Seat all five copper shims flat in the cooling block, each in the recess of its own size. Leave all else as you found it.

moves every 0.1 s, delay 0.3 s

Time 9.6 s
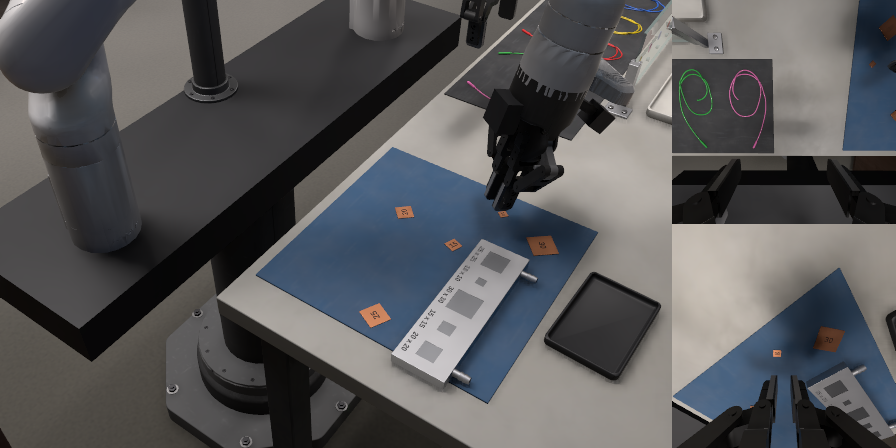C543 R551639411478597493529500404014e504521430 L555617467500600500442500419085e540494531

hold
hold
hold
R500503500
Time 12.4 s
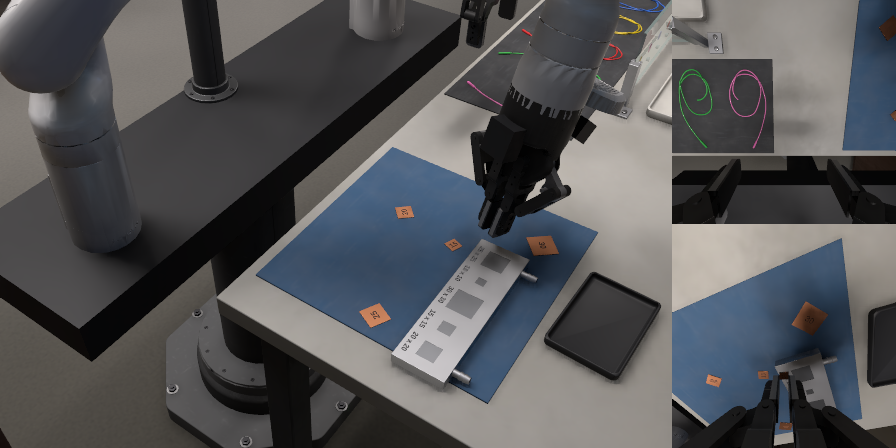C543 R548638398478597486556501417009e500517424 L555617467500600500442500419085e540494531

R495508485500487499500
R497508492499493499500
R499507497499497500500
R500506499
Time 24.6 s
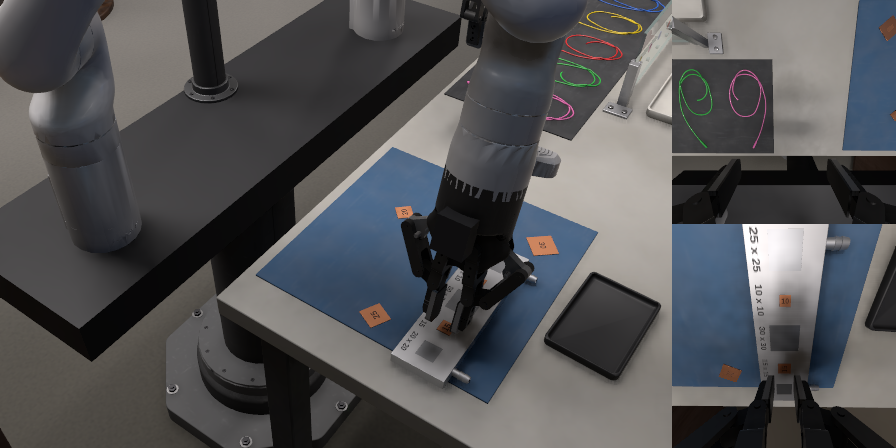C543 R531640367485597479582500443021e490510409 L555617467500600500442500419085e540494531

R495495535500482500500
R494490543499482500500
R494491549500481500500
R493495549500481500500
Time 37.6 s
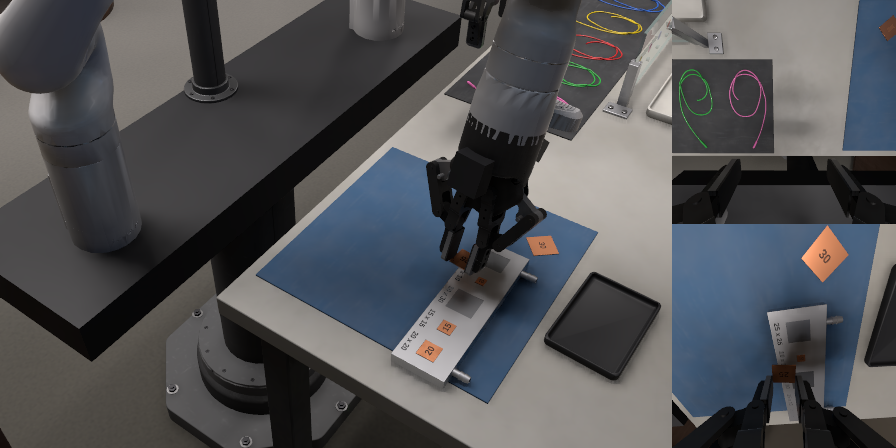C543 R537638385482596481573501432024e493512419 L555617467500600500442500419085e540494531

R504508502
R501506501
hold
hold
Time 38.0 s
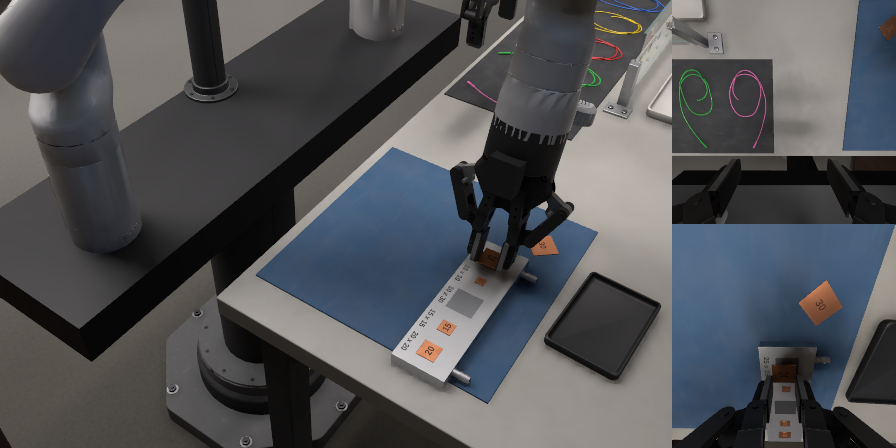C543 R546642389485597479583500444024e498515421 L555617467500600500442500419085e540494531

hold
R500500499500500500510
R500500500500500500507
hold
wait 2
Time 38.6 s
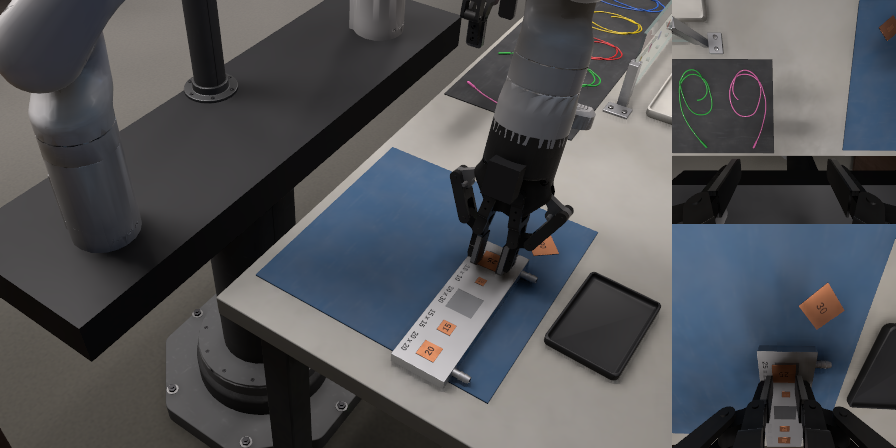C543 R546643390486597479583500444024e498516421 L555617467500600500442500419085e540494531

hold
hold
hold
R502500499500501500500
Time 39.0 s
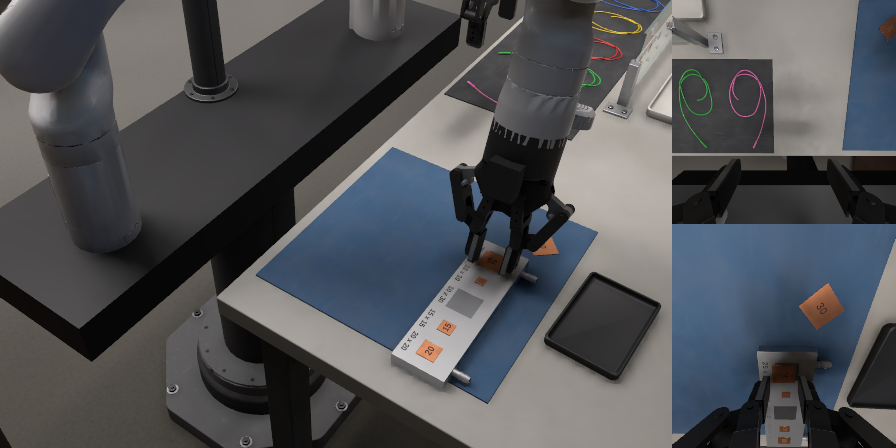C543 R546643390486597479583500444031e498516421 L555617467500600500442500419085e540494531

R503501498500502500500
R503501497
R502500497
R500498497
R498496495
R501496488e499499491
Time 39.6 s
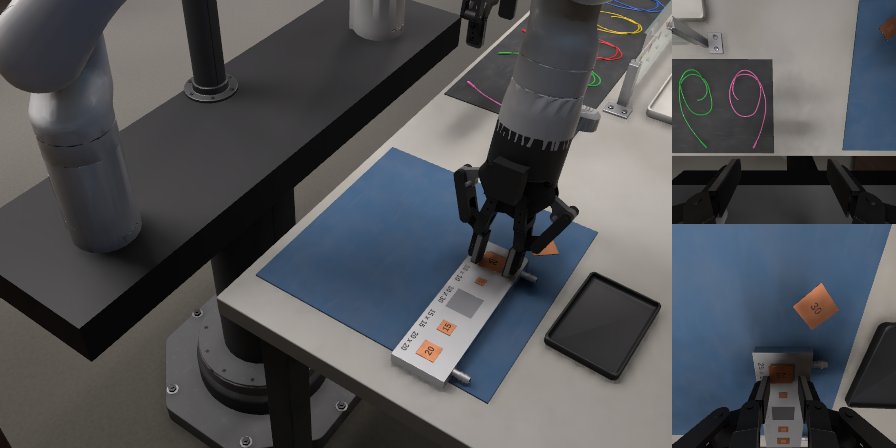C543 R547643389485597479582500442031e499517421 L555617467500600500442500419085e540494531

R505499483e503504488
R505503489e505505492
R502505498
R501503502
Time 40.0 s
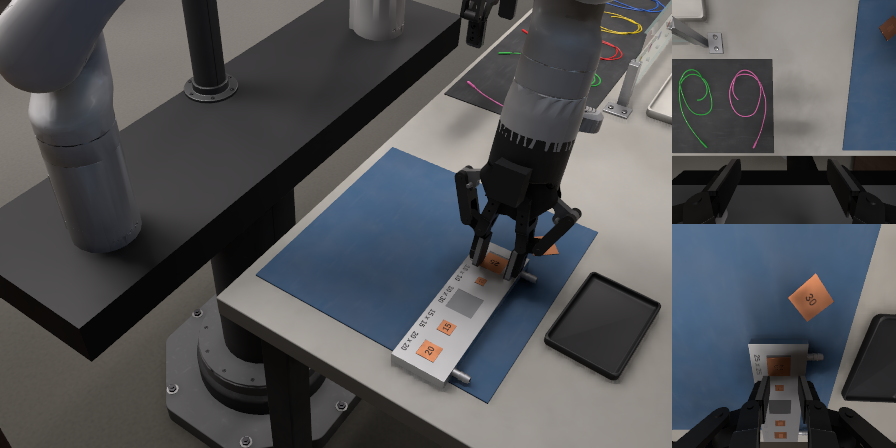C543 R547642387485597479582500442031e499516419 L555617467500600500442500419085e540494531

R502501503
R503500504
R502500503
R499500502
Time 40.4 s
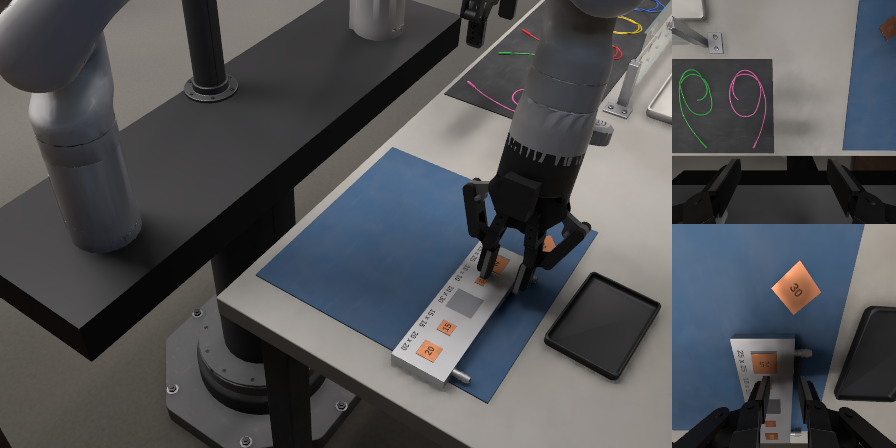C543 R548643383485597479582500442031e500518417 L555617467500600500442500419085e540494531

R498499503
R495496504
R493492506
R495491511
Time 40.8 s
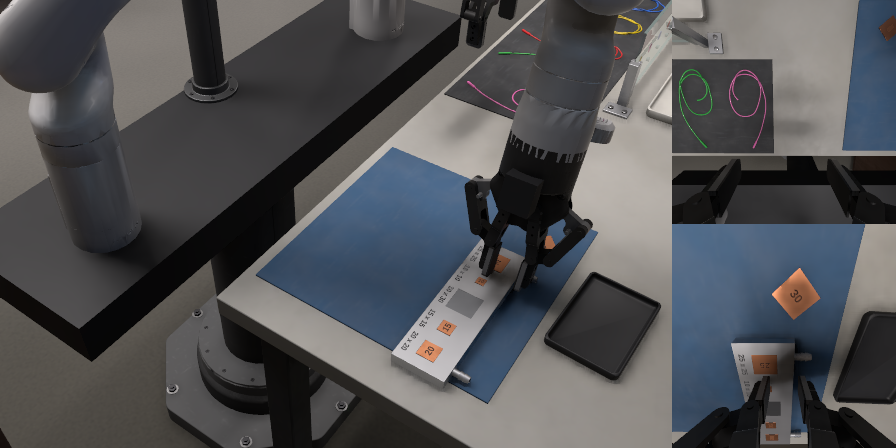C543 R549643384485597479582500442031e500518417 L555617467500600500442500419085e540494531

R500494515
R502498512
R501499503
hold
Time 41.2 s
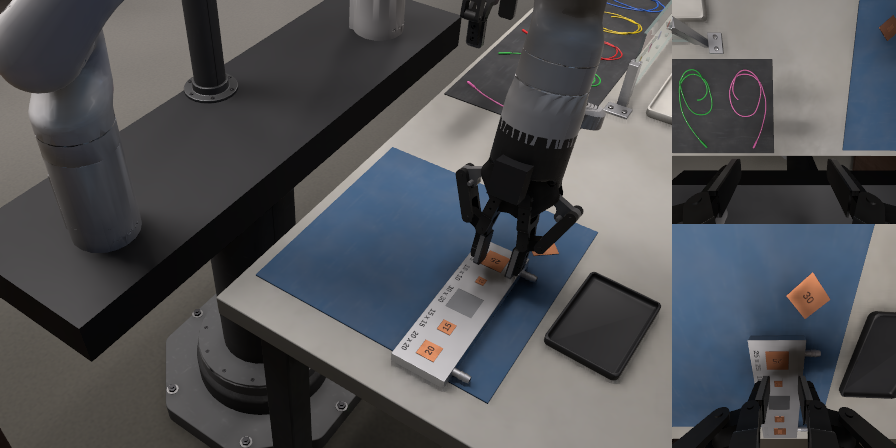C543 R547640387485597479582500442031e498515419 L555617467500600500442500419085e540494531

hold
R504501502500493500504
R509502504500485500500
R512499507500482500500
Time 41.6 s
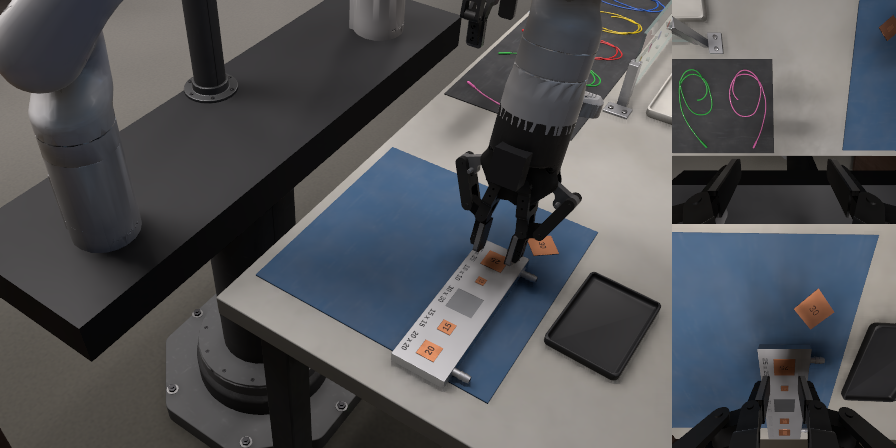C543 R547640390485597479582500442031e498515421 L555617467500600500442500419085e540494531

R515497508500483500500
R517496509499483500500
R517499509500483500500
R516501509500483500500
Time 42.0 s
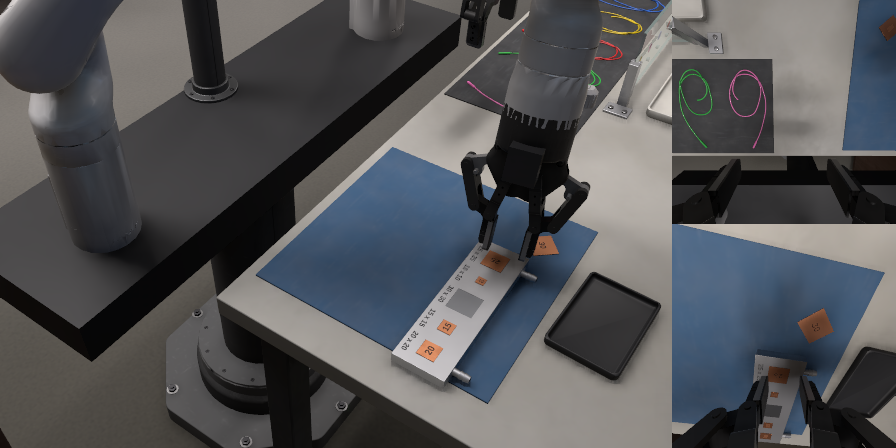C543 R551640392490597477592500461035e497515421 L555617467500600500442500419085e540494531

R517501507500483500500
R515503509500483500500
R512505506500484499500
R507510504500488499500
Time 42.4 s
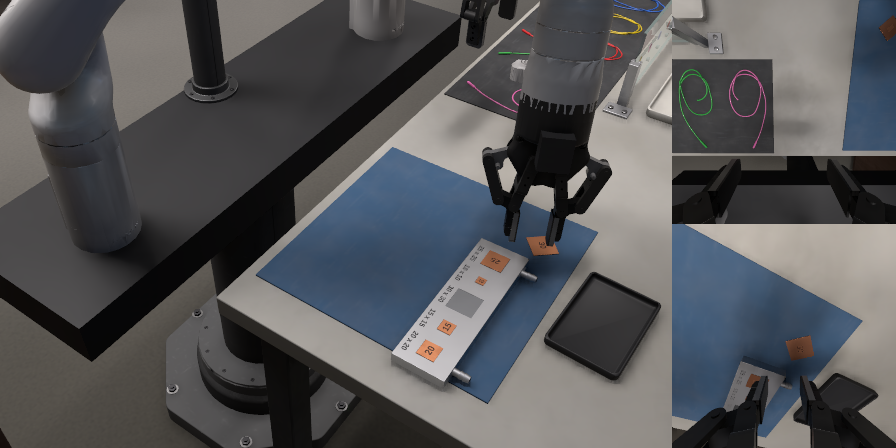C543 R559639396496597474599501486035e498516422 L555617467500600500442500419085e540494531

R504513501500493500500
R501510501500497500500
hold
hold
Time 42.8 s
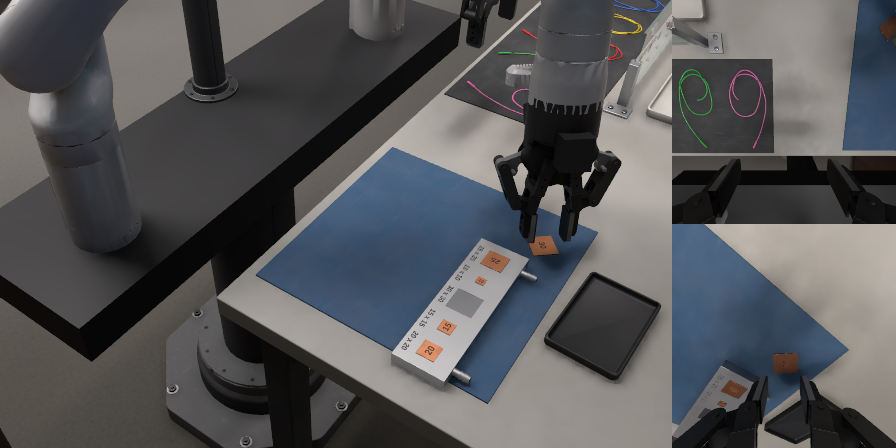C543 R563642399501597474600500507035e499517422 L555617467500600500442500419085e540494531

hold
hold
R501503500500499500500
R502505500
R501506500
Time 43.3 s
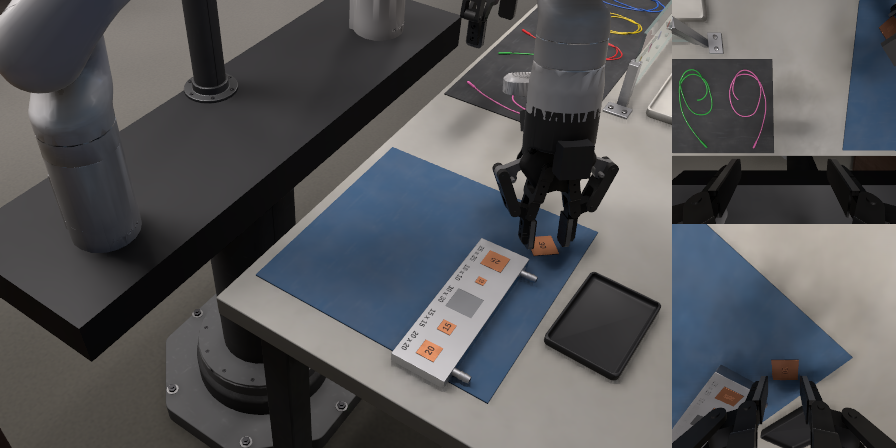C543 R564644399502597474600500508035e500518422 L555617467500600500442500419085e540494531

R500504499
hold
hold
R500501500
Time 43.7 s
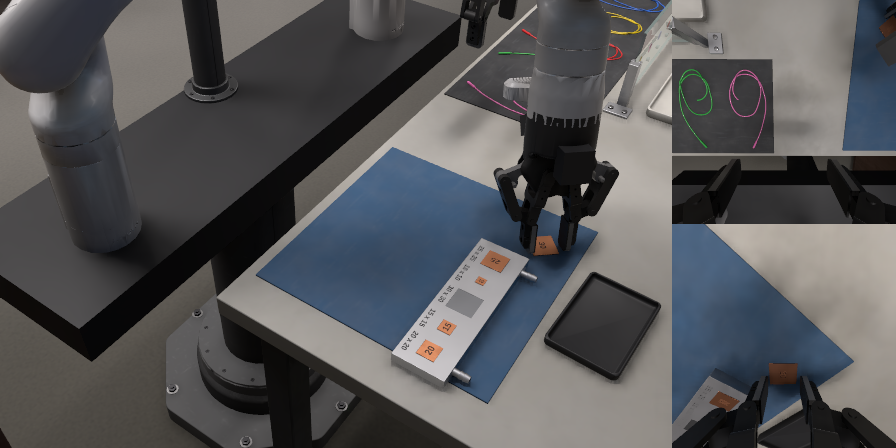C543 R564646399502597474600500509035e501519422 L555617467500600500442500419085e540494531

hold
hold
hold
R500501500500500500492
hold
R500501500500500500492
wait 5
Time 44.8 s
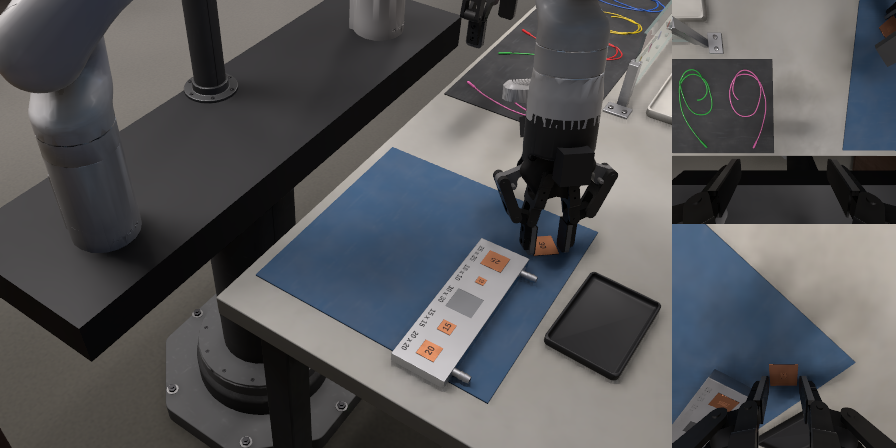C543 R564646399502597474600500509029e501519422 L555617467500600500442500419085e540494531

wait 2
R499489499500501500500
R496478497500503500500
R490477489500509499500
R479489481500515500500e489491491
R474495476500517501500e491493489
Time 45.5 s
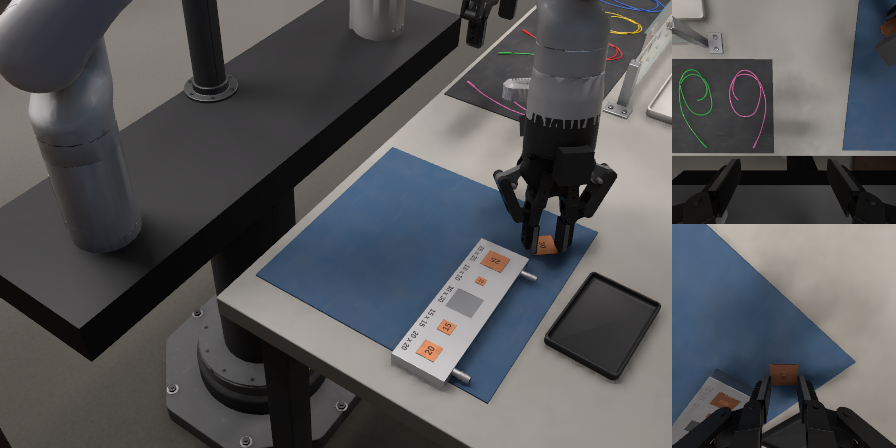C543 R563645399502597474600501509028e501518422 L555617467500600500442500419085e540494531

R475495477500517500500
R475498477500517500500
R474500477500517500500
R475501477500516500500
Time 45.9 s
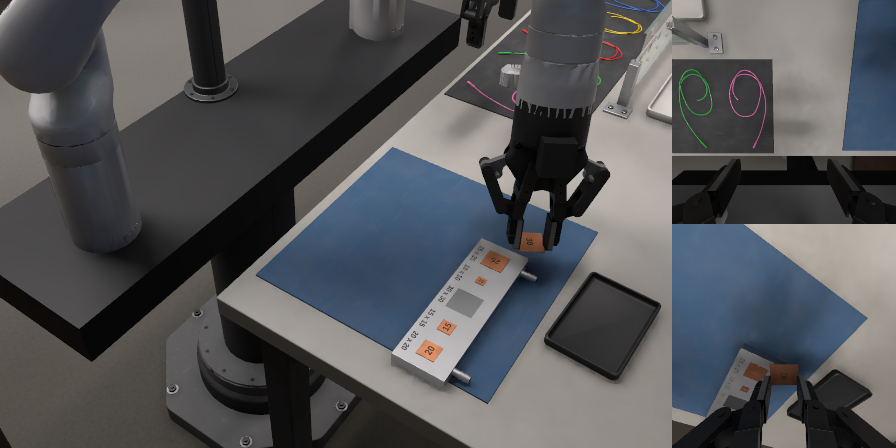C543 R557638393498596474600500493028e495514419 L555617467500600500442500419085e540494531

R475504478500516501500
R477506480500517501500
R482506484500516501500
R488508490500512500500
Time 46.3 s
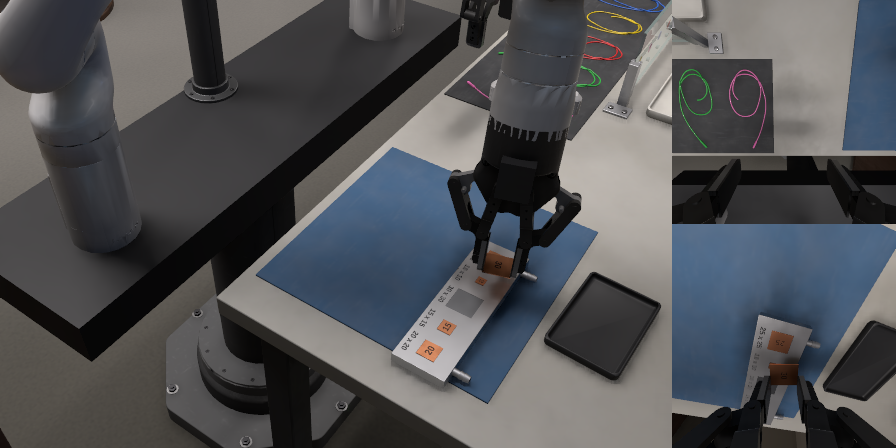C543 R545638382492597475594499465028e492511416 L555617467500600500442500419085e540494531

R494508494500507500500
R497508498
R500506500
R500503501500500500500
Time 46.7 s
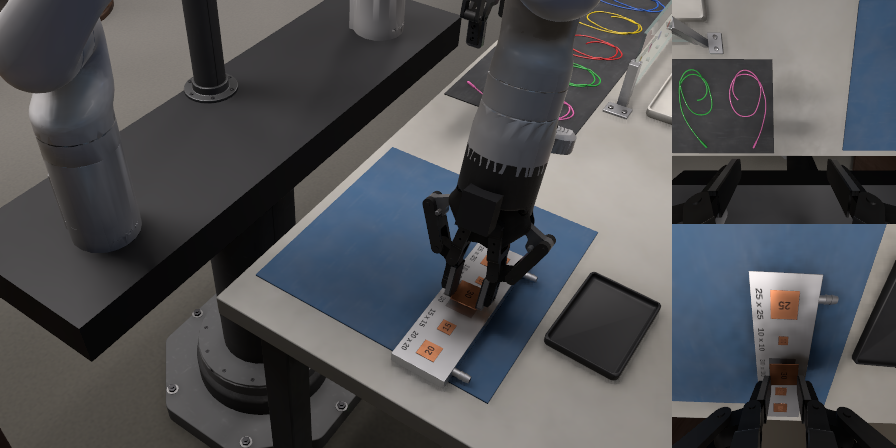C543 R537640375486597478584500446028e493512413 L555617467500600500442500419085e540494531

hold
hold
R500501500500500500507
hold
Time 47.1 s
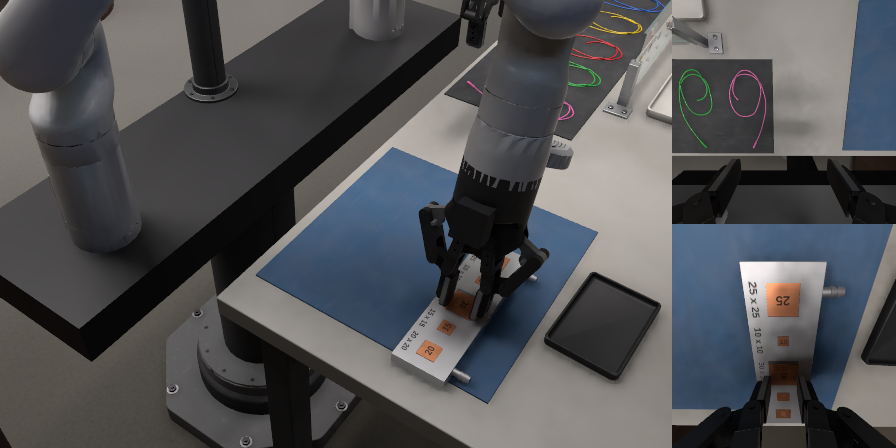C543 R536643374485597479582500442028e494513413 L555617467500600500442500419085e540494531

hold
hold
R500500500
hold
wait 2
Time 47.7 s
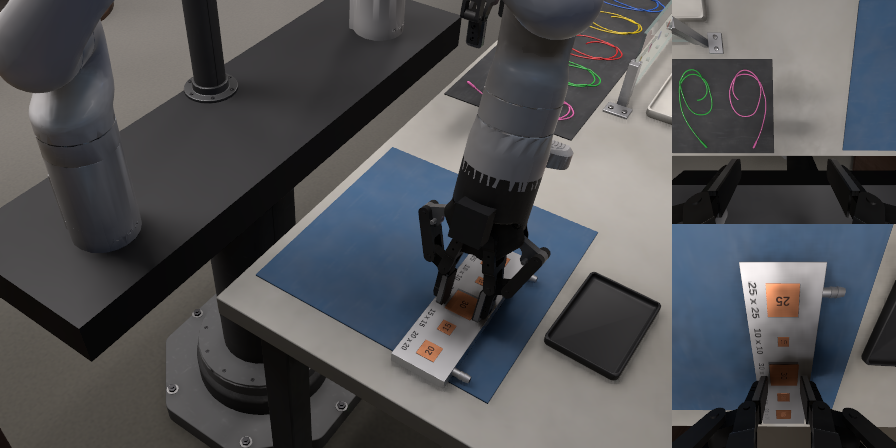C543 R536643374485597479582500442035e494513413 L555617467500600500442500419085e540494531

R499500500
R497500501
R497500501
R497500501
R497498498
R495496496
R487497496
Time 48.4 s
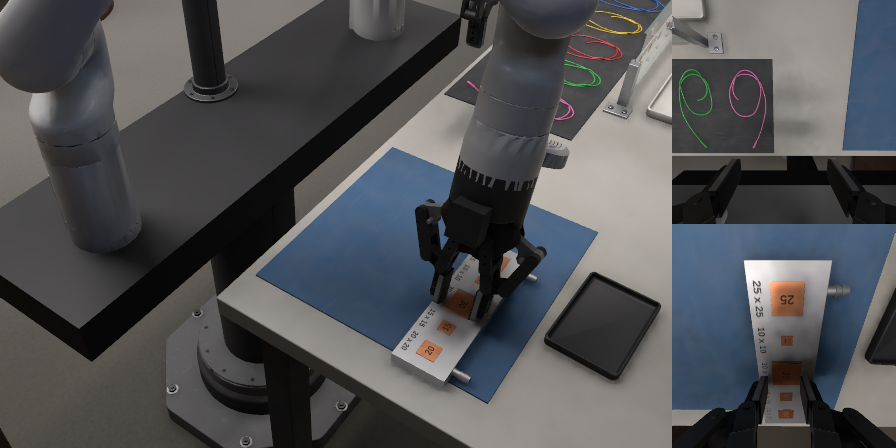C543 R535643374485597479582500442035e494513413 L555617467500600500442500419085e540494531

R480499500
R485502501
R496504500
R501503502
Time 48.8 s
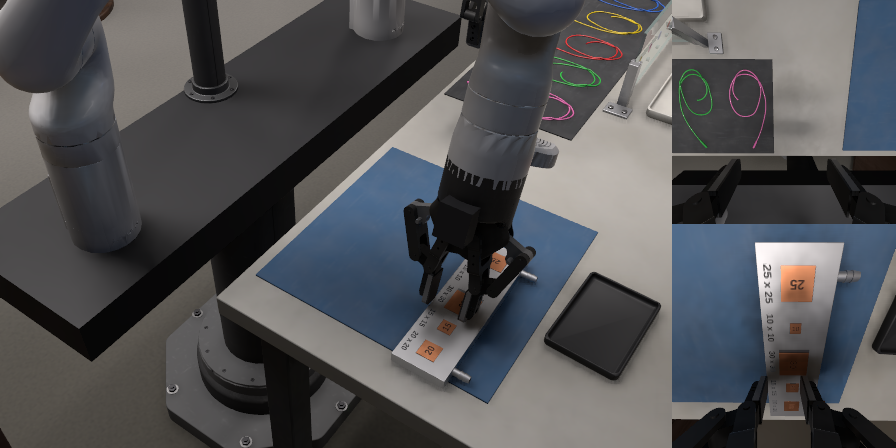C543 R531642373485596479582500442035e491511413 L555617467500600500442500419085e540494531

R503501504
R504500505
R502501503
R502501500
